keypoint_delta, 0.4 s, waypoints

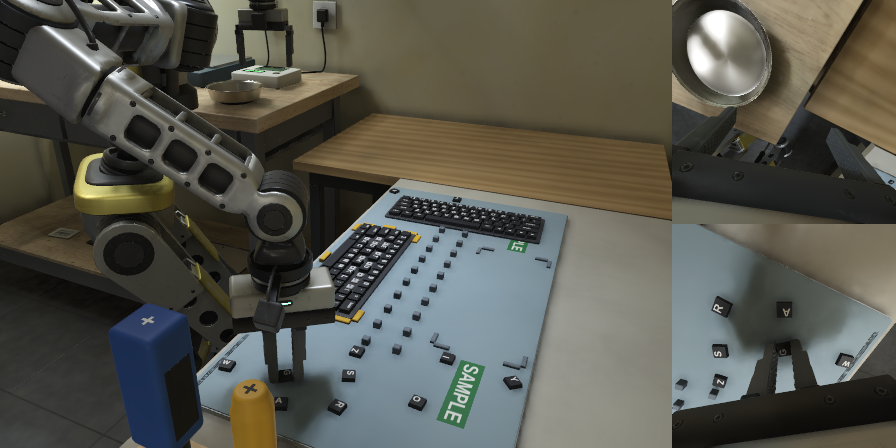R -61 432 515, 0 100 0, -98 0 -19, 18. L -174 216 1403, 0 100 0, 98 0 -19, 110. Base. Camera 452, 0 43 90, 100 0 0

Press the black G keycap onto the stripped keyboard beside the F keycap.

R500500500496500499504500501 L500500500 B500500500
